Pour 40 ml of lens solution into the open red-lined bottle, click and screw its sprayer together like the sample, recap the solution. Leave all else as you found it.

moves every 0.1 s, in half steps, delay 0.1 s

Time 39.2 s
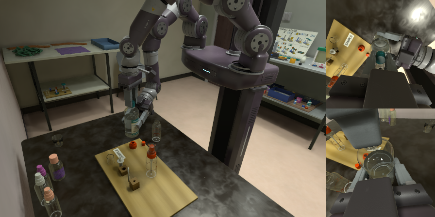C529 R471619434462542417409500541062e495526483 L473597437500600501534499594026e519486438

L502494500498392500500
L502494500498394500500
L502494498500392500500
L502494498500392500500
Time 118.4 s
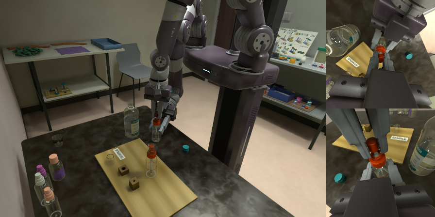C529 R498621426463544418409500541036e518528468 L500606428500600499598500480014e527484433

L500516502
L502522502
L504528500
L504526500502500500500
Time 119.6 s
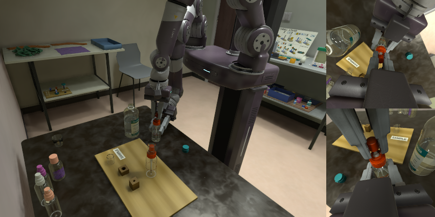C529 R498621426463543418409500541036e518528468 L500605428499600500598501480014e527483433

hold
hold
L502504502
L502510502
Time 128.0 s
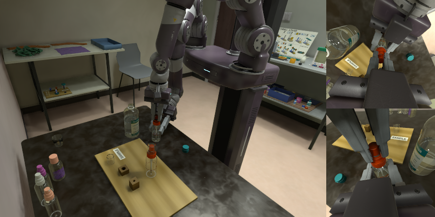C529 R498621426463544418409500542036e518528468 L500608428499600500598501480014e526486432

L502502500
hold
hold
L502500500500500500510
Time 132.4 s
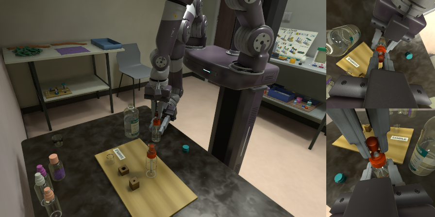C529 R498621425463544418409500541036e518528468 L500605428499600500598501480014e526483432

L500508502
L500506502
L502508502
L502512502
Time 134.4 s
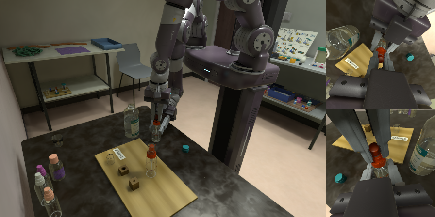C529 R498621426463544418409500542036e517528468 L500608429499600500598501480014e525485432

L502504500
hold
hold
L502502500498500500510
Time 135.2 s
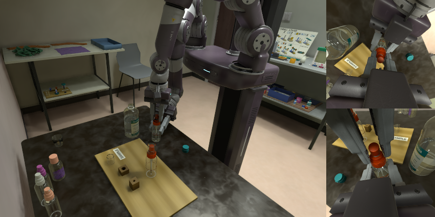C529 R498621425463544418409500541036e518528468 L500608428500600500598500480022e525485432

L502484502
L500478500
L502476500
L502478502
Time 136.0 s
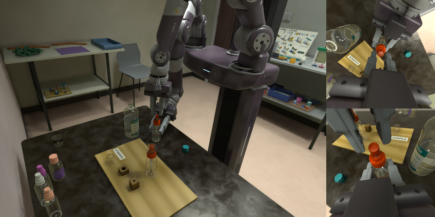C529 R498621425463544418409500541036e518528468 L500602428499600499598500480022e528480433

L502498502500500500484
hold
hold
hold
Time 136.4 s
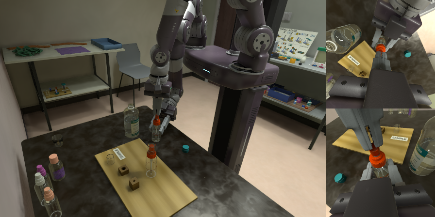C529 R498621425463544418409500541036e518528468 L500602429500600500598500480003e528480433

hold
L502500502
L502500504
L502502504
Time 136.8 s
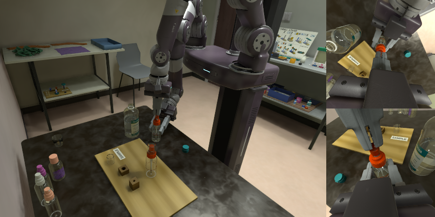C529 R498621425463544418409500541036e518528468 L500602429500600500598500480003e528480433

L502502502
L500504500
L500504500
L502502500
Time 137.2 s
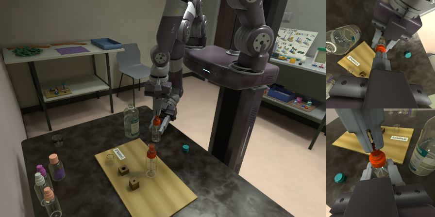C529 R498621426463544418409500541036e518528468 L500602429500600500598500480003e528481433

L502502498
L500504498
L500506498
L502508500
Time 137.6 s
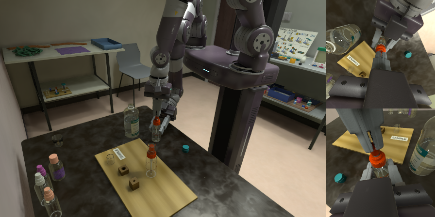C529 R498621426463544418409500541036e518528468 L500603428499600500598501480003e527481433

L502512502
L504518502
L504524502
L504530502
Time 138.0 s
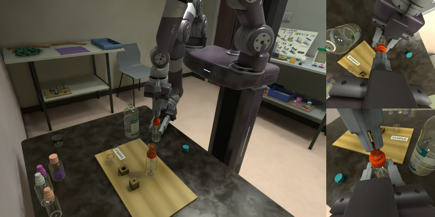C529 R498621426463544418409500542036e518528468 L500603428499600499598501480003e527481433

L504534502
L504530502
hold
hold
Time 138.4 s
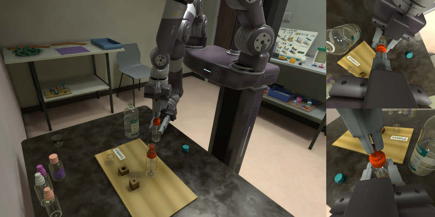C529 R498621426463544418409500542036e517528468 L500604428499600499598501480003e527482432

L504526502
L504520502
L504512502
L504506502
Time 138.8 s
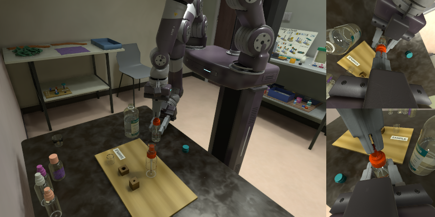C529 R498621426463544418409500542036e518528468 L500604428499600499598501480003e527482432

L504502502
hold
hold
L502498504500500500520
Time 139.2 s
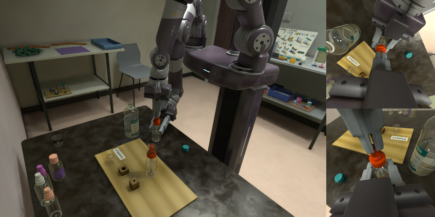C529 R498621426463543418409500541036e518528468 L500604428499600499598500480003e527482433

L502496504
L502496502
hold
hold
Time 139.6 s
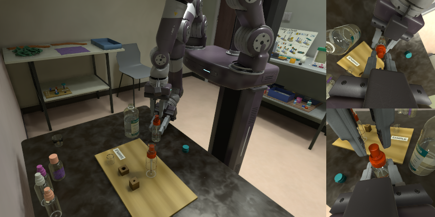C529 R498621426463544418409500541036e518528468 L500603428499600500598500480023e527481433

L500502502
L500506502
L502510502
L502510500
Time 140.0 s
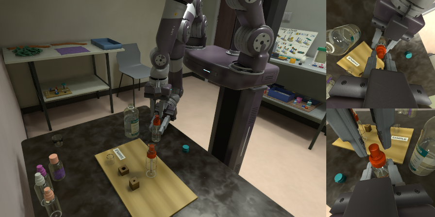C529 R498621426463544418409500541036e518528468 L500604428500600500598500480023e527482433

L502510500
L502506502
hold
hold
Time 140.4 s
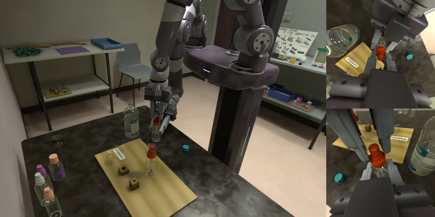C529 R498621426463544418409500541036e518528468 L500606428500600500598500480023e526484432

hold
L500500500500500500492
hold
L502498502500500500494
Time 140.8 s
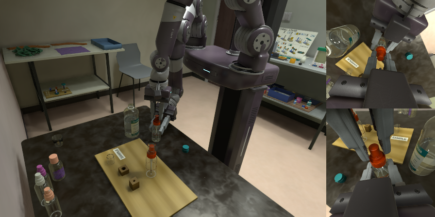C529 R498621426463544418409500541036e518528468 L500606428500600500598500480015e526484432

L502498502
L502498500500500502494
hold
L500500502500500500500
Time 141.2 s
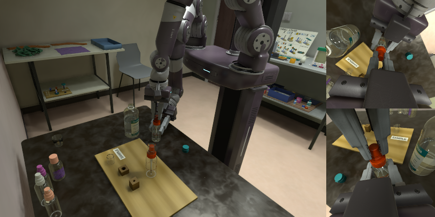C529 R498621426463544418409500541036e518528468 L500606428499600500598501480014e526484432

hold
hold
L502498500
hold
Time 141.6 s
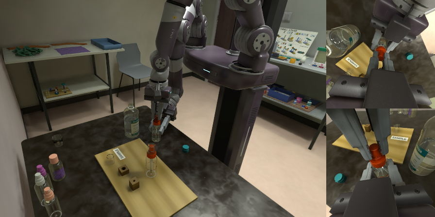C529 R498621426463544418409500541036e518528468 L500606428499600500598501480014e526484432

L502496502
L502494502
hold
L500492502
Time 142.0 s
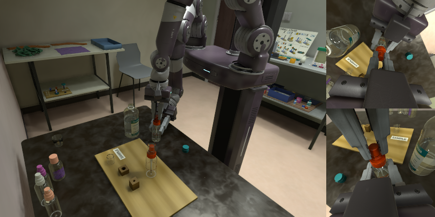C529 R498621426463543418409500541036e518528468 L500606428499600500598501480014e526484432

hold
hold
hold
L500494502500500500524
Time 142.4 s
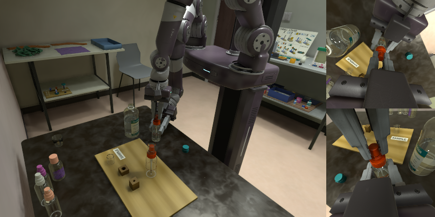C529 R498621426463543418409500541036e518528468 L500606428499600500598501480014e526483432

hold
hold
L504500500
hold
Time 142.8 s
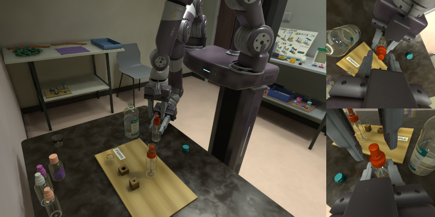C529 R498621426463544418409500541036e518528468 L500605428499600500598501480038e526483433

hold
L502492502
L502482502
L500468500
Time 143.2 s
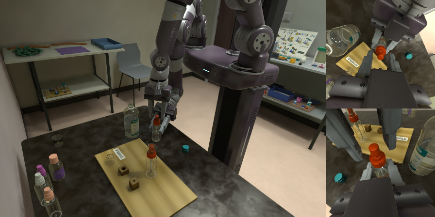C529 R498621426463544418409500541036e518528468 L500605428499600500598501480038e526483433

L496454496500498500500
L485456485500496500500
L468474470500492500500
L451500453500488500500
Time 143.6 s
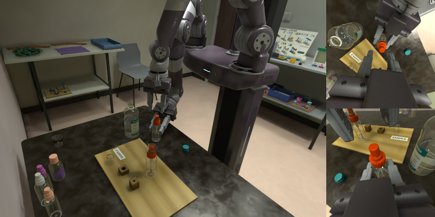C529 R498621426463544418409500541036e518528468 L498597427499600500598501481038e530477432

L436528437500486500500
L425548429500484500500
L421554424500486500500
L421556424498486502500
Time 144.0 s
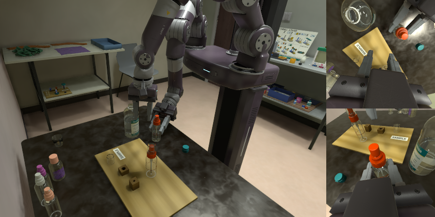C529 R498621426463544418409500541036e518528468 L485602414500600501600500492038e523487424

L421556424498488502500
L429552431498490502500
L438550442498492502500
L455540457498494502500
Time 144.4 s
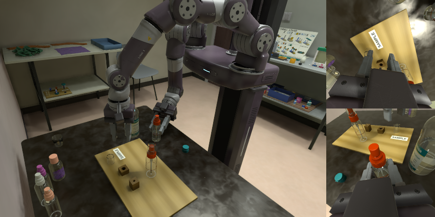C529 R498621426463544418409500541036e518528468 L467614398501600501600499500038e514507415

L472526474498496504500
L485514487
hold
hold
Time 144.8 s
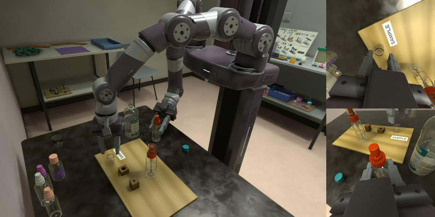C529 R498621426463544418409500541036e518528468 L460620391500600500600500504038e511520412

hold
L500506502
L500516502
L500528500
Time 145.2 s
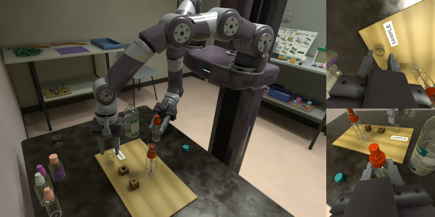C529 R498621426463544418409500541036e518528468 L460621391499600500600501504038e511520412

L498536500500500500500
L500532502
L500520502
L500508502
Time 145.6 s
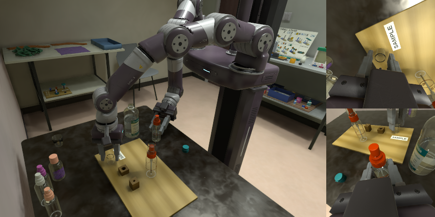C529 R498621426463544418409500541036e518528468 L460628391500600500600500504038e511528412

hold
hold
hold
L502498500500500500492
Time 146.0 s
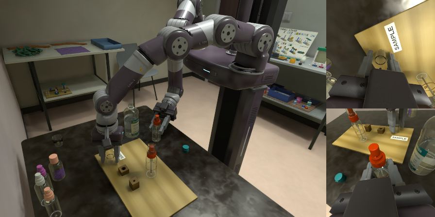C529 R498621426463544418409500541036e518528468 L460630391500600500600500504038e510529412

hold
L500498500500500500492
hold
L502498502500500500492
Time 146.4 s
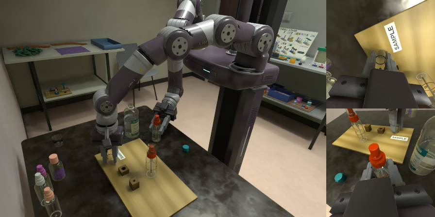C529 R498621426463544418409500541036e518528468 L460630391500600500600500504026e511529412

hold
hold
hold
hold
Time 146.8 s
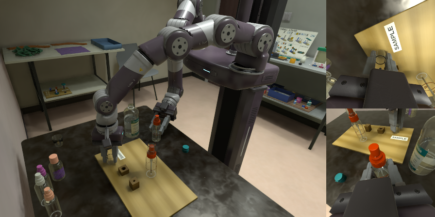C529 R498621426463544418409500541036e518528468 L460630391500600500600500504025e511529412

hold
L502492502
L506482506
L513466513
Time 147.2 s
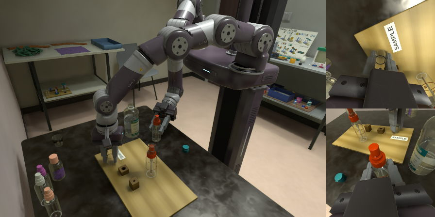C529 R498621426463544418409500541036e518528468 L460629391500600500600500504025e511528412

L524448524500502500500
L536430533500504498500
L543414541500506498500
L551410550500508498500
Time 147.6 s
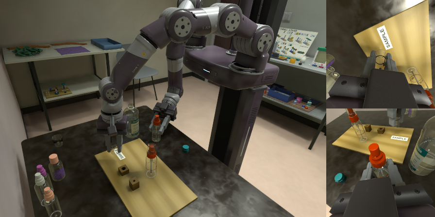C529 R498621426463544418409500541036e518528468 L464619396499600500600501502025e512513414

L556414554500508498500
L562432558502508498500
L570450565502510498500
L575470571502512498500
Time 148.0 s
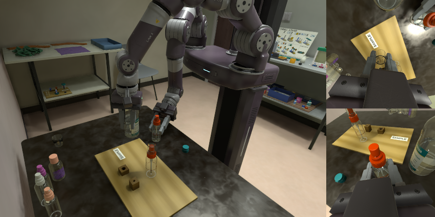C529 R498621426463543418409500541036e518528468 L476601407498600499600502497025e520491421

L579488576500514498500
L575500573500516498500
L564504563502514498500
L547504545502510498500
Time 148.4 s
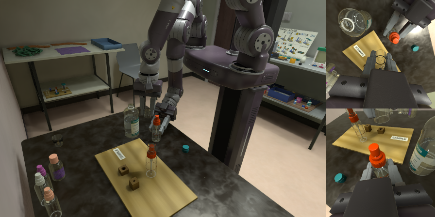C529 R498621426463543418409500541036e518528468 L493598422498600499599501487025e528480430

L530506528502508498500
L515504513
hold
L502498502
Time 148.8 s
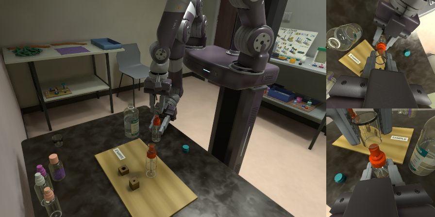C529 R498621426463544418409500541036e518528468 L500599428499600500598501481025e530478433

hold
L502500502
L502502502
L502504502498500500500
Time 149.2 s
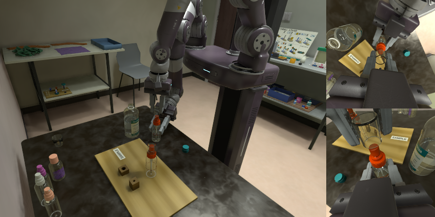C529 R498621426463544418409500541036e518528468 L500599428500600501598501481025e530478433

L502510502
L502514502
L500516500
L500518500
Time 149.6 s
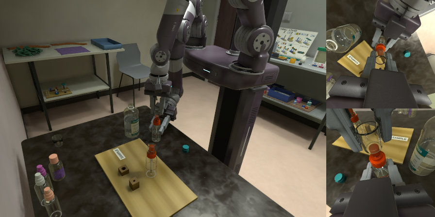C529 R498621426463544418409500541036e518528468 L500601429500600500598500481025e529480433

L502516500
L502512500
L502510502
L502506504
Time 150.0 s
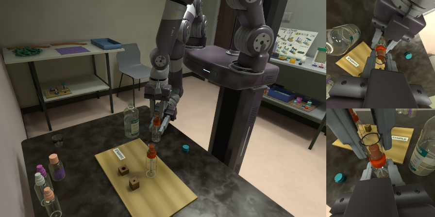C529 R498621426463544418409500541036e518528468 L500605428500600500598500481025e527483433

L500502504
L502500506
L502500504
L502502502
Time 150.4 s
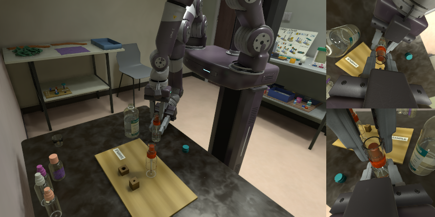C529 R498621426463543418409500541036e518528468 L500606429500600499598500481025e526484433

hold
hold
hold
L502502502
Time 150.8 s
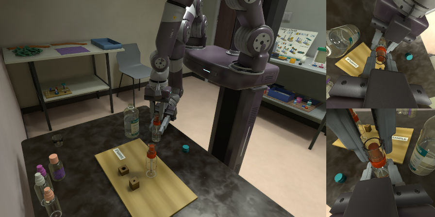C529 R498621426463543418409500541036e518528468 L500606429500600499598500481025e526484433

L502508502
L502514502
L502520502
L502524502
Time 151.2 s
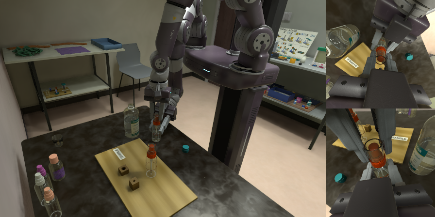C529 R498621426463543418409500542036e518528468 L500607428500600499598500481025e526485433

L502528502
hold
hold
L502518502
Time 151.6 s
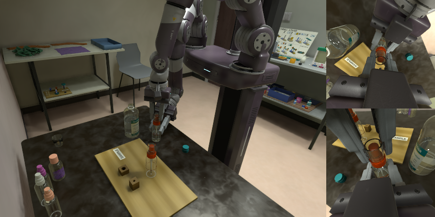C529 R498621426463543418409500542036e517528468 L500607428500600499598500481026e525485433

L502512502
L502506502
L502504502
L502502502
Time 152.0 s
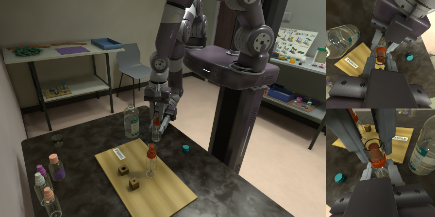C529 R498621426463544418409500542036e518528468 L500607428500600499598500481025e526485433

hold
hold
L502500502
L502496502
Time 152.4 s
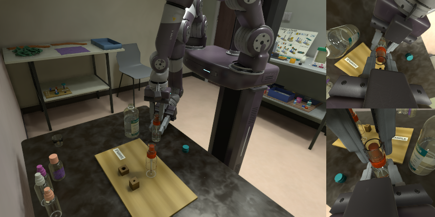C529 R498621426463544418409500542036e518528468 L500607428500600499598500481025e526485433

L502494502
L502492502
hold
hold
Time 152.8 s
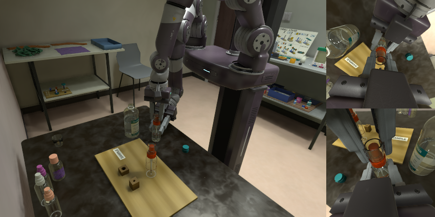C529 R498621426463543418409500541036e518528468 L500607428499600499598500481025e526485433

hold
R500502500500500500540 L502498502500500500515
R500502500500500500540 L502500502
R500500500500500500540
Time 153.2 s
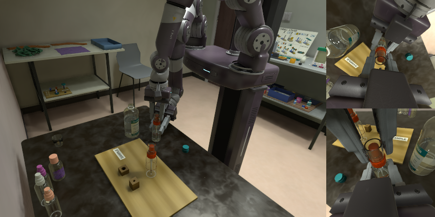C529 R498621426463543418409500541038e518528468 L500607428499600499598501481041e526484433

R502498502500500500521
R505494508 L502490502
R509488517 L502478502
R512480531 L502460502
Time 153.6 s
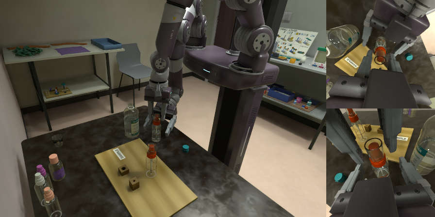C529 R499621426463544418409500541090e518528468 L500607429499600500598500481040e526484433

R513474545 L504448500500494500500
R498474552 L510452497500482500500
R478474555 L517464493500470500500
R446478552 L525488488500452500500
